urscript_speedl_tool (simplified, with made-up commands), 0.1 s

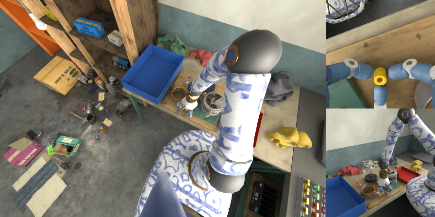R 155 753 325, 1 100 1, -20 0 98, 24, tips 0 -20 132, 17 10 132, -17 10 132. Base. Camera 771, 0 92 40, 100 0 0

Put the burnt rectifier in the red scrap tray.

speedl(in_tool([0.002, -0.008, -0.003, 0.00, 0.00, 0.00]), a=5)
rq_move(211)
set_thumb([0.000, 0.000, 0.000])
set_index([0.000, 0.000, 0.000])
set_middle([0.000, 0.000, 0.000])
set_base([0.000, 0.000, 0.00])
